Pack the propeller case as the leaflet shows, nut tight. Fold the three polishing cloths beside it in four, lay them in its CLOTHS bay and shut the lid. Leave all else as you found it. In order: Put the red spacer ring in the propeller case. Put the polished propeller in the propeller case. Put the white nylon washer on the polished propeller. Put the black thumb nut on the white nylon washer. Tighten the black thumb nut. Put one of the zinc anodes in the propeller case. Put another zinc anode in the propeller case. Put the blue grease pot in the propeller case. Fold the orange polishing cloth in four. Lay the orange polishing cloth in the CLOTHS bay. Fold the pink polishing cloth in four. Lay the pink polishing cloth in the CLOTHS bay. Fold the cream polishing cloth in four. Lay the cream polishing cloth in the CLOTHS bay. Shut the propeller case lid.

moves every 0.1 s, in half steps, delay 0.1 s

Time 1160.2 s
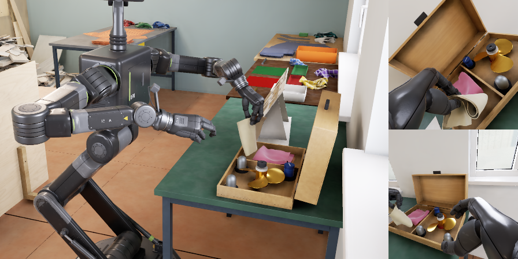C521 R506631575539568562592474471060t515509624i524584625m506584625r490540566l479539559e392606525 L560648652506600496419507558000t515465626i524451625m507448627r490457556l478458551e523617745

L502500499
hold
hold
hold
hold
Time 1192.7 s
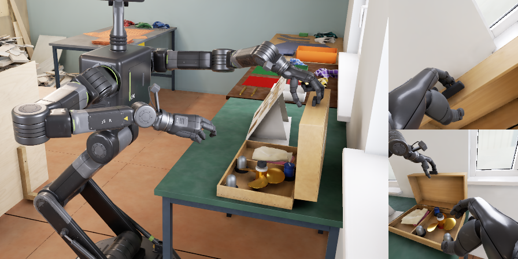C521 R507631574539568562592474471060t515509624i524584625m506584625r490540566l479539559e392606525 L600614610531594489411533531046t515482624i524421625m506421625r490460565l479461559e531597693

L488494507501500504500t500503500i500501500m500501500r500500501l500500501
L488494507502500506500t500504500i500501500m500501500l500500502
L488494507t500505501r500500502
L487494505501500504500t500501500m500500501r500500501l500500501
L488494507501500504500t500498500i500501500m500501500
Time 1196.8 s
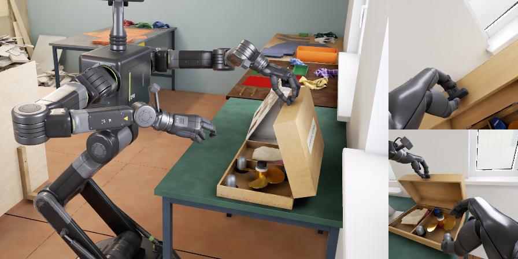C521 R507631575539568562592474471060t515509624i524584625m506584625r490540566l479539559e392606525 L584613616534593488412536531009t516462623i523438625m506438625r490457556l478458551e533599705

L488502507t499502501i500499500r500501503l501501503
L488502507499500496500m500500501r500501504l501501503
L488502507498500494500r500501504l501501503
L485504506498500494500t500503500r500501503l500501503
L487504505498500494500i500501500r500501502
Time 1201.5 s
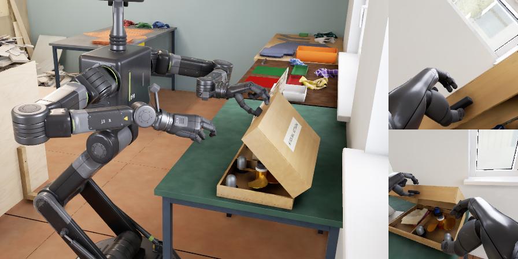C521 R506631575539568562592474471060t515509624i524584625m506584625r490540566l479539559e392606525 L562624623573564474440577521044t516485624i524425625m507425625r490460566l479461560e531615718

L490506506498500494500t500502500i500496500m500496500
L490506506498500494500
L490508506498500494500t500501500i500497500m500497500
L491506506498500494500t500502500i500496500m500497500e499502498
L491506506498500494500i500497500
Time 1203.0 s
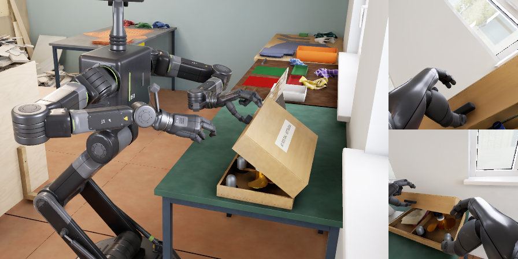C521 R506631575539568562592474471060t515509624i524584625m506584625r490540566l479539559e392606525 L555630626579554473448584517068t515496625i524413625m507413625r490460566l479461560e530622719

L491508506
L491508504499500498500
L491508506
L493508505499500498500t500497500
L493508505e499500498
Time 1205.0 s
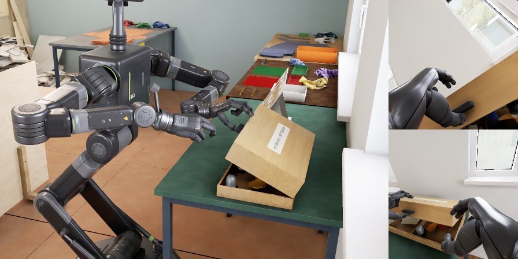C521 R506631575539568562592474471060t515509624i524584625m506584625r490540566l479539559e392606525 L548641628581551472451586516065t515493624i524413625m507413625r490460566l479461560e527629719

L495510504t501498500e501502497
L495508504
L494508502
L494510502
L497510503
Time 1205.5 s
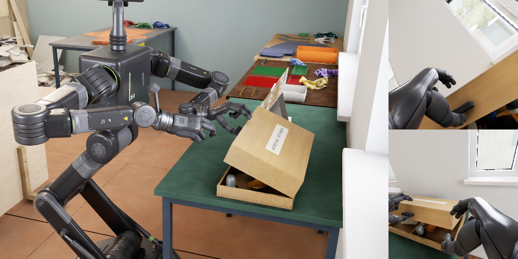C521 R506631575539568562592474471060t515509624i524584625m506584625r490540566l479539559e392606525 L547643629582551472452586516066t515494624i524413625m507413625r490460566l479461560e527630719

L497510503
L495510504499500498500
L495510504t500497500
L497510503
L497510503
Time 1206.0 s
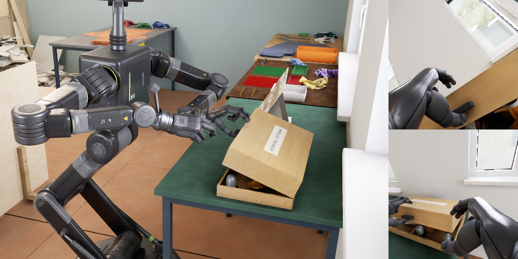C521 R506631575539568562592474471060t515509624i524584625m506584625r490540566l479539559e392606525 L546646629582550472453587516066t515494624i524413625m507413625r490460566l479461560e526632719

L497510503t500496500
L497510503
L497510503
L497510503
L497510503
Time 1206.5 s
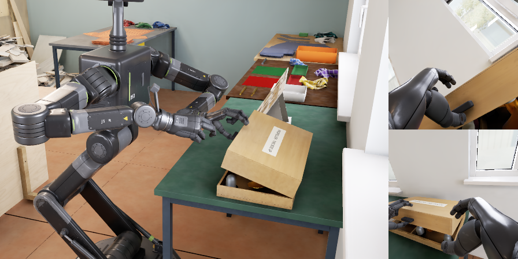C521 R506631575539568562592474471060t515509624i524584625m506584625r490540566l479539559e392606525 L544649629582550472453587516065t515493624i524413625m507413625r490460566l479461560e525634719

L497510503e500500496
L497510503
L498508501
L499508503
L499506503
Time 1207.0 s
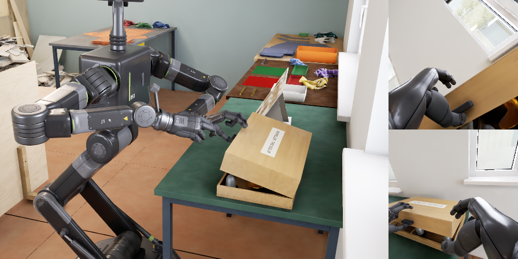C521 R506631575539568562592474471060t515509624i524584625m506584625r490540566l479539559e392606525 L544652630582550472453587516065t515493624i524413625m507413625r490460566l479461560e525635718

L499502503t500497501
hold
hold
Lt500497500
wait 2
L501500502
L501502502
L499506503
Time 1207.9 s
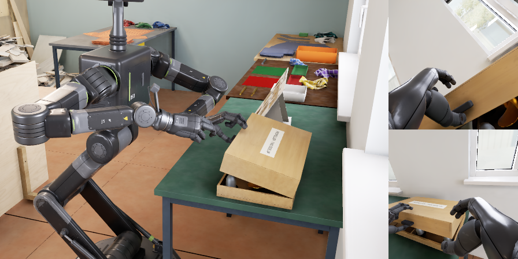C521 R506631575539568562592474471060t515509624i524584625m506584625r490540566l479539559e392606525 L543653630582550472453587516066t515494625i524413625m507413625r490460566l479461560e525636718

L499508503
L499508503
L499506503499500498500
L499506503
L499508503t500497499
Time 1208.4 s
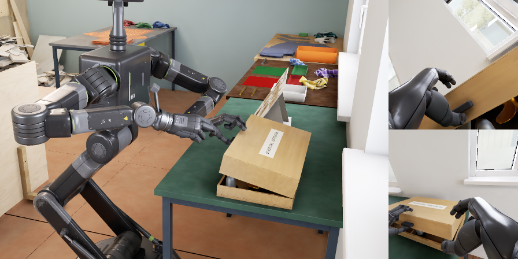C521 R506631575539568562592474471060t515509624i524584625m506584625r490540566l479539559e392606525 L543655630582549472453587516065t515494625i524413625m507413625r490460566l479461560e524637718

L499506503
L499506503
L499506503
L498506501
L498506501t499498501
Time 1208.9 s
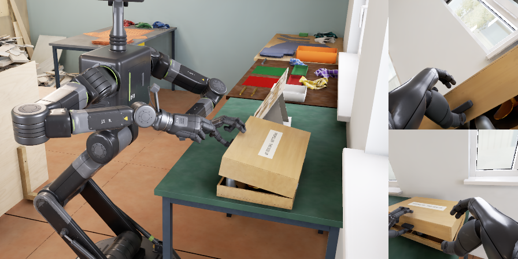C521 R506631575539568562592474471060t515509624i524584625m506584625r490540566l479539559e392606525 L543657630582549472454587516065t515493624i524413625m507413625r490460566l479461560e524638718

L499506503
L497508503
L499506503499500498500
L499506503
L499506503t500496500
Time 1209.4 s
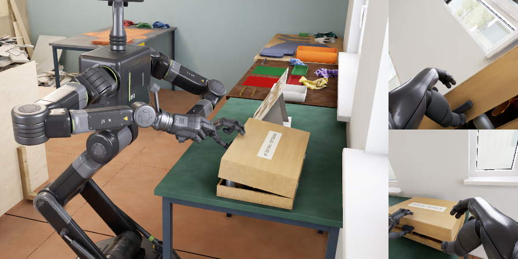C521 R506631575539568562592474471060t515509624i524584625m506584625r490540566l479539559e392606525 L542659630583548471454588516066t515495624i524413625m507413625r490460566l479461560e523640718

L499508503
L499508503e490516506
L499506503e486518508
L499506503t501497500e490514506
L501506502499500498500
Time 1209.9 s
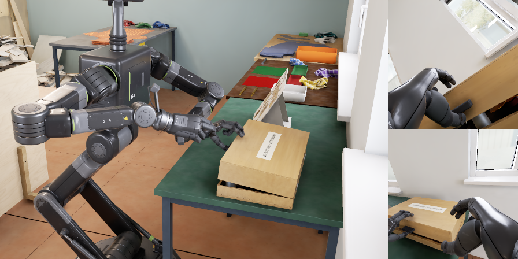C521 R506631575539568562592474471060t515509624i524584625m506584625r490540566l479539559e392606525 L542661630583548471454588516065t515494624i524413625m507413625r490460566l479461560e521642719

L499508503
L499506503
L499508503
L499508503
L499506503
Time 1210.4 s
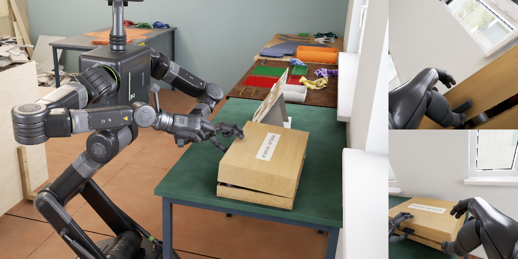C521 R506631575539568562592474471060t515509624i524584625m506584625r490540566l479539559e392606525 L541664631583548471455588516065t515494624i524413625m507413625r490460566l479461560e520644719

L500506500499500498500
L500506500
L499506503t500497500
L499506503
L501508502
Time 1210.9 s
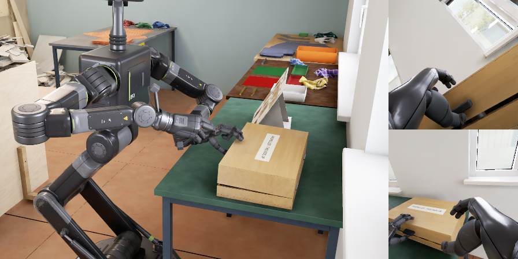C521 R506631575539568562592474471060t515509624i524584625m506584625r490540566l479539559e392606525 L541666631584547471456588515065t515494624i524413625m507413625r490460566l479461560e519645719

L501508502
L499506503
L499506503t499497501
L501506502
L501506502
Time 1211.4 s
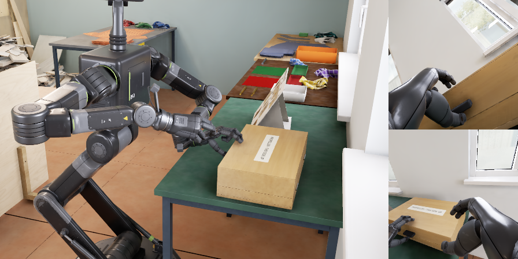C521 R506631575539568562592474471060t515509624i524584625m506584625r490540566l479539559e392606525 L541668631584547471456588515065t515494625i524413625m507413625r490460566l479461560e518646719

L499508503
L499508503
L499506503t500501499
L501506502t501502499
L501506502
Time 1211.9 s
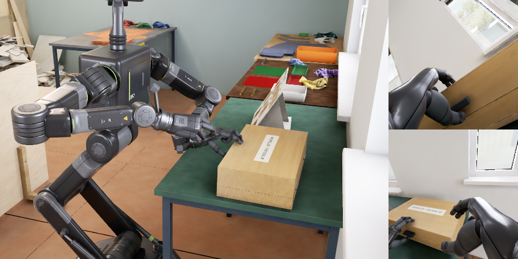C521 R506631575539568562592474471060t515509624i524584625m506584625r490540566l479539559e392606525 L541669631584546471456589515065t514491625i524411625m507411625r490460566l479461560e518647719

Li500502500m499502500
Lt500501500
Li500503501m499503500
Li500504501m500504500
hold
L499500503i500505500m500505500
L493498505t500502500i500503500m500503500e503496497
Rt500495500i500505500m500506500 L485494506t500507500i500497500m500497500e499504503
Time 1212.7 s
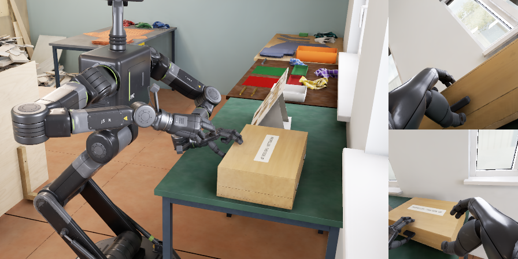C521 R506631575539568562592474471060t515509624i524584625m506584625r490540566l479539559e392606525 L540669631584546471456589515067t515494624i524412626m506412625r490460566l479461560e518647719

Rt500489500i500511500m500511500 L476492510t500513500i500489500m500489500e487516510
Rt500484500i500516500m500516500 L473492513t500516499i500482499m500481500e477528518
Rt500483498i500516499m500517500 L471492514t500512498e471530520
L471494514t500506499m500492500e472530517
Ri500505499 L473490513e478522515
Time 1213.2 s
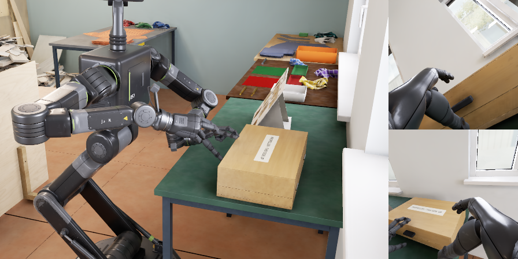C521 R506631575539568562592474471096t515492624i524603625m506603625r490540566l479539559e392606525 L534668633583547471456588515096t515511623i524395624m506394626r490460566l479461560e514651722

L477488513501500502500t500501500e484516515
Rt500499500 L482480514501502504500e488508518
L489474515502502506500e495500519
L494470517502502506500
L495472515502502506500
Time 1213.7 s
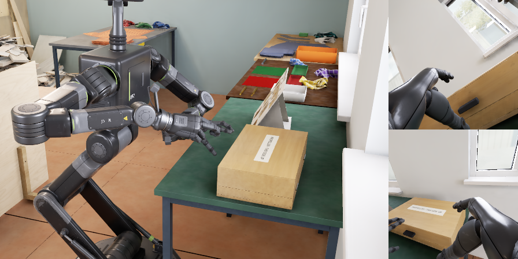C521 R506631575539568562592474471096t515488623i524606624m506606625r490540566l479539559e392606525 L529664636582550471453587517096t515512623i524394624m506393626r490460566l479461560e510655726

L494474513500502506500
L496478512500502504500
L497482510501502504500
L500488506
hold
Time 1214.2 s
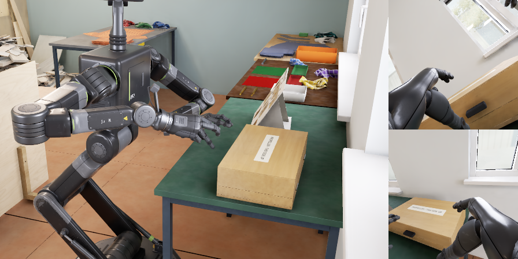C521 R506631575539568562592474471096t515488623i524606624m506606625r490540566l479539559e392606525 L528658639579554470450584519096t515512623i524394624m506393626r490460566l479461560e511653730

hold
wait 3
R504498505
L503500501
R502500506
R501500504
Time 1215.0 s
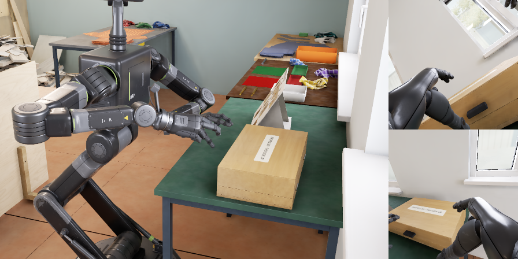C521 R507631575539568562592474471096t515488623i524606624m506606625r490540566l479539559e392605524 L528658639579554470450584519096t515512623i524394624m506393626r490460566l479461560e511652730

hold
hold
hold
B495500500
B485500500
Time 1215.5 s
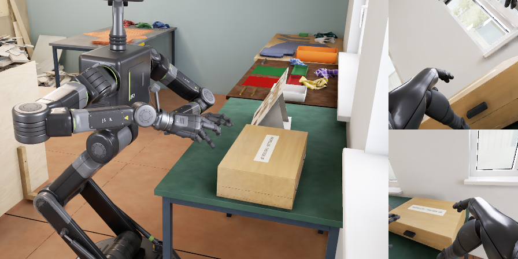C521 R507631575539568562592474471096t515488623i524606624m506606625r490540566l479539559e392605524 L528658639579554470450584519096t515512623i524394624m506393626r490460566l479461560e511652730

B472500500
B460500500
B451500500
B444500499
B440500499
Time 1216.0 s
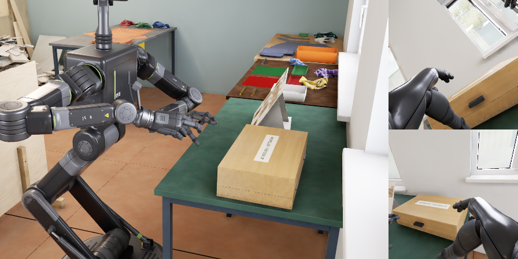C521 R489631581539568562592473471096t515488623i524606624m506606625r490540566l479539559e377606529 L510658645579554470450584519096t515512623i524394624m506393626r490460566l479461560e497652735

B438500500
B439500500
B442500500
B448500499
B456500500
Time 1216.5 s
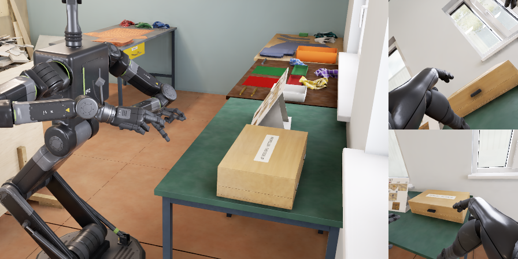C521 R459631590539568562592473471096t515488623i524606624m506606625r490540566l479539559e348605539 L480658654579553470450585519096t515512623i524394624m506393626r490460566l479461560e467652744

B467500500
B479500500
hold
L506502500
hold
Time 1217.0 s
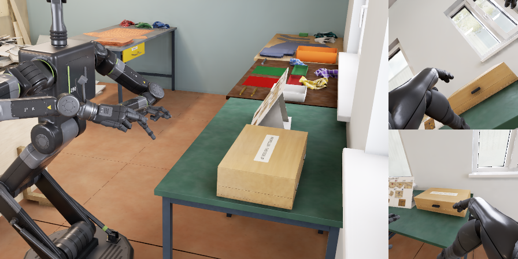C521 R447631594540568562592473470096t515488623i524606624m506606625r490540566l479539559e334605543 L469658658579553470450585519096t515512623i524394624m506393626r490460566l479461560e453652749

hold
hold
hold
hold
hold
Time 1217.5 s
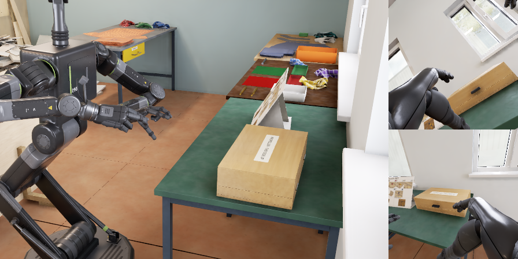C521 R448631594539568562592474470096t515488623i524606624m506606625r490540566l479539559e333605543 L469658658579553470450584519096t515512623i524394624m506393626r490460566l479461560e453652749

hold
hold
hold
hold
hold
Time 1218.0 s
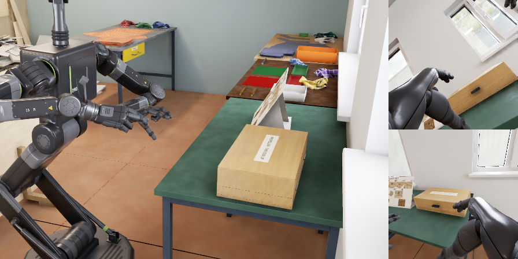C521 R448631594539568562592474470096t515488623i524606624m506606625r490540566l479539559e333605543 L469658658579554470450584519096t515512623i524394624m506393626r490460566l479461560e453652749

hold
hold
hold
hold
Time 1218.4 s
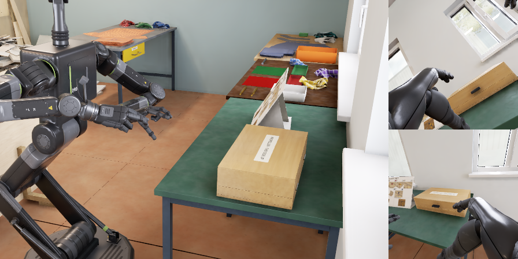C521 R448631594539568562592474470096t515488623i524606624m506606625r490540566l479539559e333605543 L469658658579554470450584519096t515512623i524394624m506393626r490460566l479461560e453652749

hold
hold
hold
hold
hold
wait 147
done
